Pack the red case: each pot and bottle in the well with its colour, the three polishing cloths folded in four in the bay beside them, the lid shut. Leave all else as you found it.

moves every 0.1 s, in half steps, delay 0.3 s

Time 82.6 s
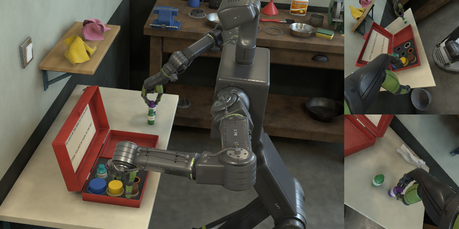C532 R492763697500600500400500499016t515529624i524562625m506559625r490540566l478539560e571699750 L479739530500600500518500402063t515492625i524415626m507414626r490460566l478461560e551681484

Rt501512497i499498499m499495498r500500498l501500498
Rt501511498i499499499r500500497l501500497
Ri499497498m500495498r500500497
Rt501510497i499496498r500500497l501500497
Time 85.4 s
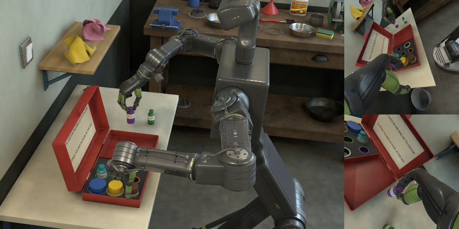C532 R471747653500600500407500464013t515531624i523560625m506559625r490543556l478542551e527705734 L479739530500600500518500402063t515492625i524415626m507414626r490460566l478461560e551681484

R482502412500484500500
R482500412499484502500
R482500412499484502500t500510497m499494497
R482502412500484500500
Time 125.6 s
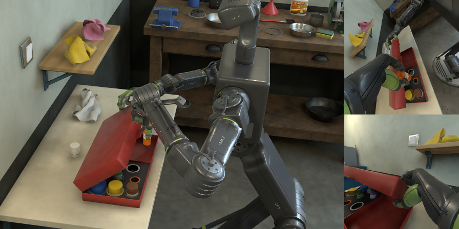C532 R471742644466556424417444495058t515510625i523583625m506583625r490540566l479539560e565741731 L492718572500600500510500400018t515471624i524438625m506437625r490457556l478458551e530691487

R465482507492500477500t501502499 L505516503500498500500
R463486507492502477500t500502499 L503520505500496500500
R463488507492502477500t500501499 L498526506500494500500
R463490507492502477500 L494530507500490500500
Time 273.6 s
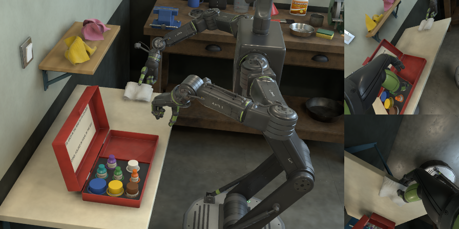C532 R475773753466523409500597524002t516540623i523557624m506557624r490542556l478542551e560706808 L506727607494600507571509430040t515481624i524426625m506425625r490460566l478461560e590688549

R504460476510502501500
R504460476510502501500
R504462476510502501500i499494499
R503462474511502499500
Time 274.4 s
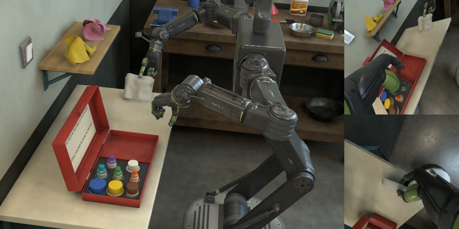C532 R476758744464538415501592540002t516540623i523557625m506557624r490543556l478542551e558695808 L506727607494600507571509430040t515481624i524426625m506425625r490460566l478461560e590688549

R503468480508502500500i499493497m500494498
R504474485506500500500
R503482490504500499500t501511496
R502488494
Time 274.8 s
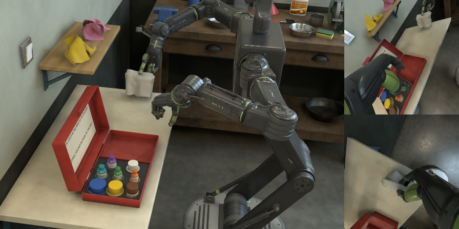C532 R477751739463544418502588547002t516540623i523557625m506557624r490543556l478542551e556691808 L506727607494600507571509430040t515481624i524426625m506425625r490460566l478461560e590688549

hold
hold
hold
hold
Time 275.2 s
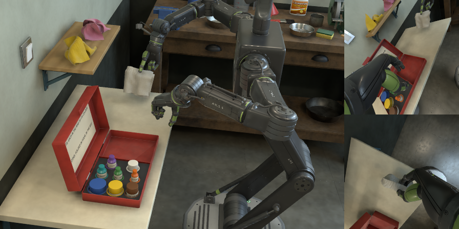C532 R477747736463547420503586550002t516540623i523557625m507557625r490543556l478542551e554689807 L506727607494600507571509430040t515481624i524426625m506425625r490460566l478461560e590688549

hold
hold
hold
hold
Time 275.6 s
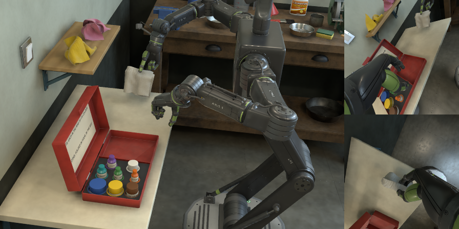C532 R477747736463547420502587550002t516540623i523557625m507557625r490543556l478542551e554689806 L506727607494600507571509430040t515481624i524426625m506425625r490460566l478461560e590688549

hold
hold
hold
hold
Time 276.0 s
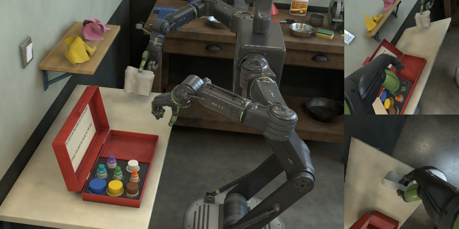C532 R477747736463547420503587550002t516540623i523557625m507557625r490543556l478542551e554689807 L506727607494600507571509430040t515481624i524426625m506425625r490460566l478461560e590688549

hold
hold
hold
hold
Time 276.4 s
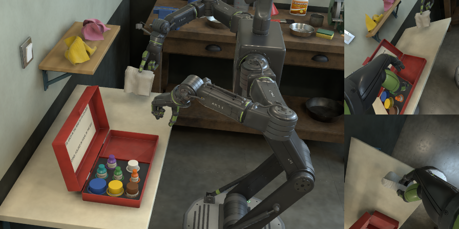C532 R477747736463547420503587550002t516540623i523557625m507557625r490543556l478542551e554689807 L506727607494600507571509430040t515481624i524426625m506425625r490460566l478461560e590688549

hold
hold
hold
hold
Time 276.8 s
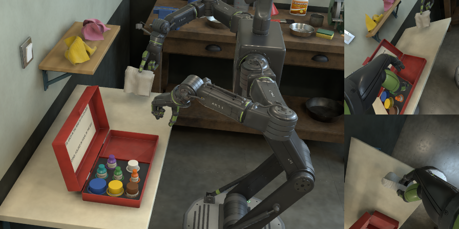C532 R477747736463547420503587550002t516540623i523557625m507557625r490543556l478542551e554689807 L506727607494600507571509430040t515481624i524426625m506425625r490460566l478461560e590688549

hold
hold
hold
hold
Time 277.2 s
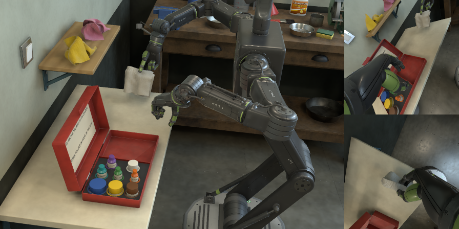C532 R477747736463547420503587550002t516540623i523557625m507557625r490543556l478542551e554689807 L506727607494600507571509430040t515481624i524426625m506425625r490460566l478461560e590688549

hold
hold
hold
hold
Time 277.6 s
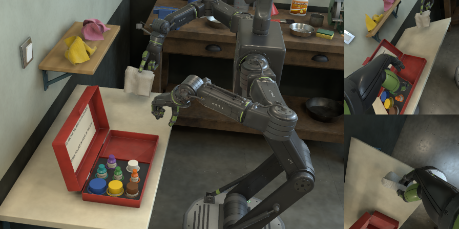C532 R477747736463547420503587550002t516540623i523557625m507557625r490543556l478542551e554689807 L506727607494600507571509430040t515481624i524426625m506425625r490460566l478461560e590688549

hold
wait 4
B500502500
B500510500
B500524500
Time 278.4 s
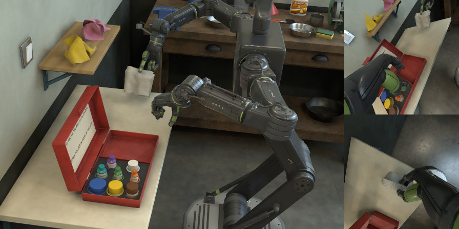C532 R477747736463547420503587550002t516540623i523557625m507557625r490543556l478542551e554689807 L506727607494600507571509430040t515481624i524426625m506425625r490460566l478461560e590688549

B500538500
B500547499
R501494488502500501500 B500549499
B500545500
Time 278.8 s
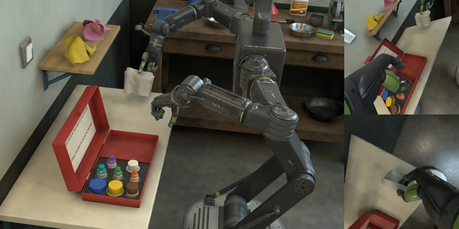C532 R476747732463546420503587549002t516540623i523557625m507557625r490543556l478542551e554689802 L506726603494600506571508430040t515481624i524426625m506425625r490460566l478461560e590688545

R504500509 B500536500
L505494514498500501500 B500522500
hold
hold
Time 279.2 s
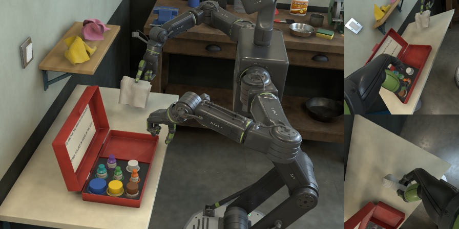C532 R474746708463548420502586551002t516540623i523557625m507557625r490543556l478542551e552689782 L503727579494600507571509430040t515481624i524426625m506425625r490460566l478461560e588688525

hold
hold
hold
hold
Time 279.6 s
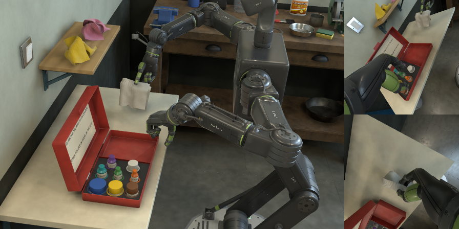C532 R474747707462547420503587550002t516540623i523557625m507557625r490543556l478542551e552690777 L503727578494600506571509430040t515481624i524426625m506425625r490460566l478461560e587688519

hold
hold
hold
hold
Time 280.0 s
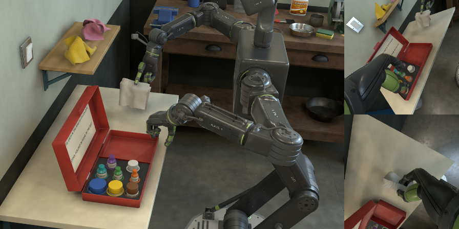C532 R474747706463547420503587550002t516540623i523557625m507557625r490543556l478542551e552689777 L503727577494600506571509430040t515481624i524426625m506425625r490460566l478461560e587688520

hold
hold
hold
hold
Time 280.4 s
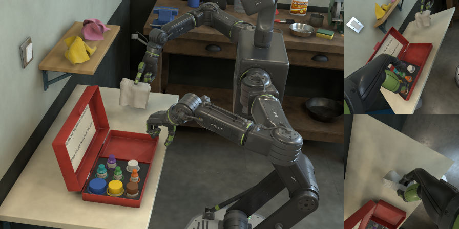C532 R474747707463547420503587550002t516540623i523557625m507557625r490543556l478542551e552689777 L503727578494600506571509430040t515481624i524426625m506425625r490460566l478461560e587688520

hold
R502496492
R503494480
R506492462
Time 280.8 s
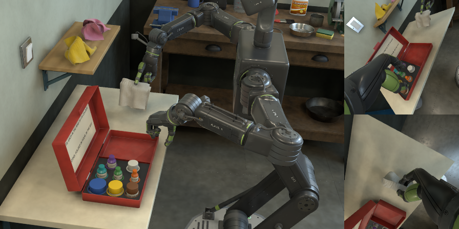C532 R474747707463547420503587550002t516540623i523557625m507557625r490543556l478542551e552689777 L503727577494600506571509430040t515481624i524426625m506425625r490460566l478461560e587688520

R508490448500502500500
R508486434
R508484425499502502500
R509484422499502502500
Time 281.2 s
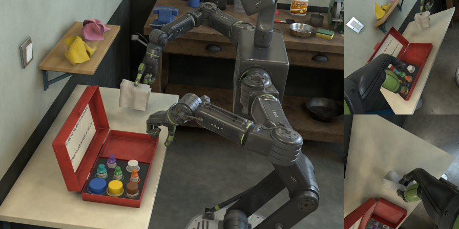C532 R474746702463547420503587550002t516540623i523557625m507557625r490543556l478542551e549689776 L503727578494600506571509430040t515481624i524426625m506425625r490460566l478461560e587688520

R509484420500502500500e449484457
R509482420500502500500
R509484420
R509486422498502499500
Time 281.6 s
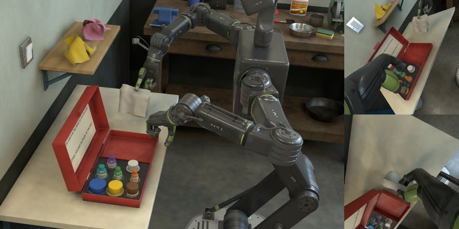C532 R476743685461547421503587550002t516540623i523557625m507557625r490543556l478542551e541688770 L503727577494600506571509430040t515481624i524426625m506425625r490460566l478461560e587688520

R509484422
R509482422499502502500
R508484424499502502500e459484437
R506486425
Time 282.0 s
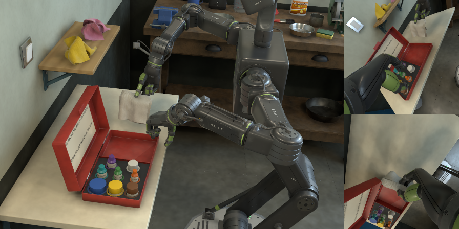C532 R477740667460547421504587550002t516540623i523557625m507557625r490543556l478542551e531685759 L503727577494600506571509430040t515481624i524426625m506425625r490460566l478461560e587687520

R503490428500502500500
R497492435
R494496438500502500500
R491498442
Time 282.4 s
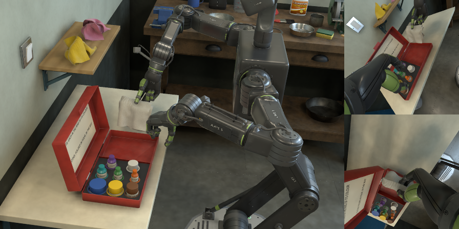C532 R478738651459547422505587550002t516540623i523557625m507557625r490543556l478542551e522683746 L503727577494600506571509430040t515481624i524426625m506425625r490460566l478461560e587688520

R488498443
R486498444
R488500443
R488500443498502501500
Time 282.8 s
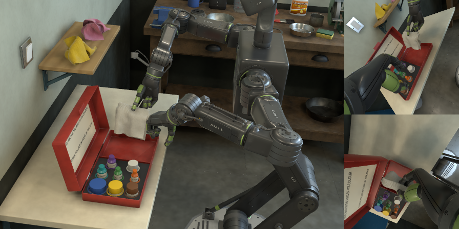C532 R476737637458547423505586550002t516540623i523557625m507557625r490543556l478542551e516683733 L503727577494600506571509430040t515481624i524426625m506425625r490460566l478461560e587688520

R488500445
R486498444
R488498445
R490498452
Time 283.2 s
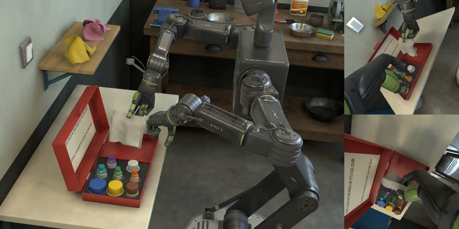C532 R474738626458547423505587550002t516540623i523557625m507557625r490543556l478542551e513684721 L503727577494600506571509430040t515481624i524426625m506425625r490460566l478461560e587688520

R492500461e498522454
R495500472500502500500e500520463
R496498482e500512475
hold
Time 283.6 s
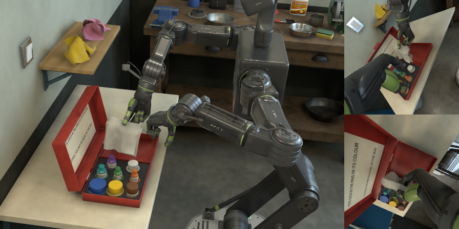C532 R470738613457547423505587549002t516540623i523557625m507557625r490543556l478542551e512686708 L503727577494600506571509430040t515481624i524426625m506425625r490460566l478461560e587688520

hold
R503502503
hold
hold
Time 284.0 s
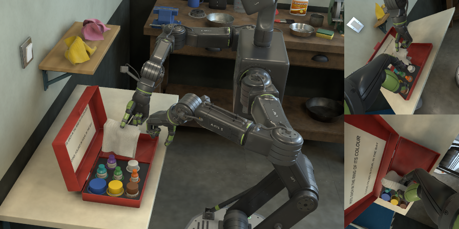C532 R469738609457547423506587549002t516540623i523557625m507557625r490543556l478542551e512688703 L503727577494600506571509430040t515481624i524426625m506425625r490460566l478461560e587687520

hold
hold
hold
hold
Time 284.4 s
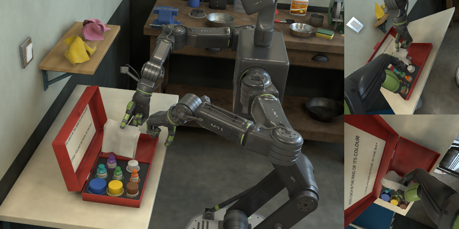C532 R469738609456547423506587549002t516540623i523557625m507557625r490543556l478542551e512689703 L503727577494600506571509430040t515481624i524426625m506425625r490460566l478461560e587687520

hold
hold
hold
hold
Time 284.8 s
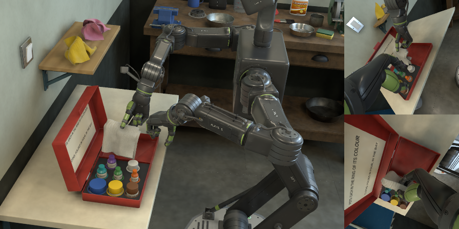C532 R469738609457547423506587549002t516540623i523557625m507557625r490543556l478542551e512689703 L503727577494600506571509430040t515481624i524426625m506425625r490460566l478461560e587687520

hold
R502500501
R502504499496500501500
R503508497491500502500
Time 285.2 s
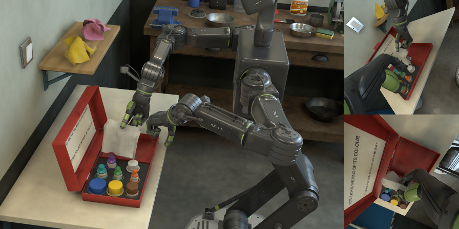C532 R469738609457547423506587549002t516540623i523557625m507557625r490543556l478542551e512689703 L503727577494600506571509430040t515481624i524426625m506425625r490460566l478461560e587687520

R503512497489500501500
R503516495487500501500
R502518492485500502500e502540509
R503520490485500502500e503550505
